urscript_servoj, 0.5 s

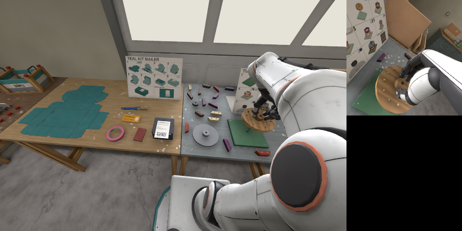R joints 18 -9 115 -61 78 66, 455 -252 176, 2 0 -100, -1 -100 0, 30, tips 21 40 176, 33 91 178, 8 92 178, -15 61 80, -31 60 73. Torso joints 410. Base. Camera 18 163 634, 65 6 -76, 9 -100 0
servoj([0.3097, -0.1545, 2.0150, -1.0608, 1.3541, 1.1439])
rq_move(199)
set_thumb([0.021, 0.040, 0.176])
set_index([0.033, 0.091, 0.178])
set_middle([0.008, 0.092, 0.178])
set_ring([-0.015, 0.061, 0.080])
set_little([-0.031, 0.060, 0.073])
set_torso([0.410])
set_base([0.000, 0.000, 0.0000])

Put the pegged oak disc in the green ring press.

servoj([0.3099, -0.1366, 2.0629, -1.0591, 1.2916, 1.2111])
rq_move(227)
set_thumb([0.023, 0.060, 0.171])
set_index([0.032, 0.082, 0.175])
set_middle([0.009, 0.082, 0.174])
set_ring([-0.015, 0.060, 0.079])
set_base([0.000, 0.000, 0.0001])
